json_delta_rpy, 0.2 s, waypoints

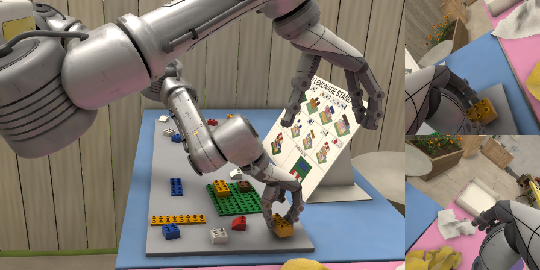R 690 -401 350, 0 0 -100, 100 0 0, 104, tips 9 -10 133, 25 112 135, 7 113 135, -11 113 131. L 695 -202 48, 0 0 -100, -96 -29 0, 25, tips 15 -31 134, 26 -72 135, 7 -72 135, -11 -45 61. Base. Camera 447 -998 538, 9 94 -34, 100 -8 2

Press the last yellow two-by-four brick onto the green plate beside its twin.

{"right": {"rotation": {"roll": -0.1, "pitch": -0.1, "yaw": 0.0}}, "left": {"position": {"x": -18.3, "y": 21.6, "z": 20.0}, "rotation": {"roll": -0.2, "pitch": 0.2, "yaw": -0.6}, "grip": 0.11, "thumb": {"thumb_x": 3.9, "thumb_y": -34.2, "thumb_z": -13.9}, "index": {"index_x": -2.7, "index_y": 17.2, "index_z": -5.7}, "middle": {"middle_x": -0.9, "middle_y": 16.3, "middle_z": -6.8}, "ring": {"ring_x": 0.0, "ring_y": -0.7, "ring_z": -0.5}}, "base": {"forward": 0.0, "left": -0.6, "turn_left": 0.0}}
